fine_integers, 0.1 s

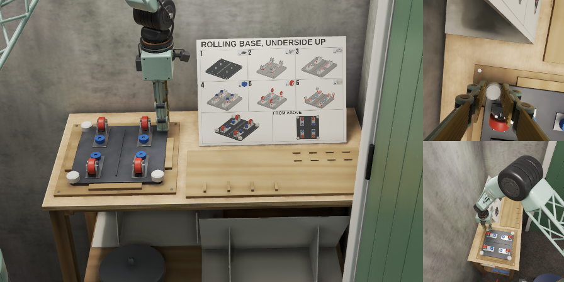R 734 -406 50, 1 0 -100, -100 1 -1, 32. Base. Camera -916 -568 1145, 81 1 -58, 0 -100 -2
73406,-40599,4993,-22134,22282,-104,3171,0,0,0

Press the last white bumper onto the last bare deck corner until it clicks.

73416,-40604,4502,-22129,22284,-21,2296,0,-1,1
